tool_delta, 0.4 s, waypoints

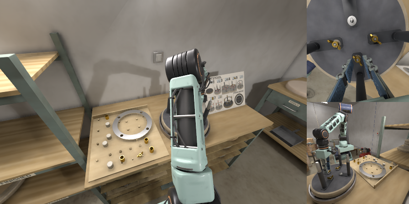R 278 568 587, 5 100 -2, 32 0 95, 32. Base. Camera 681, 0 61 79, 100 0 0

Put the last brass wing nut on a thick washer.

R542495427497499464520 B500500500
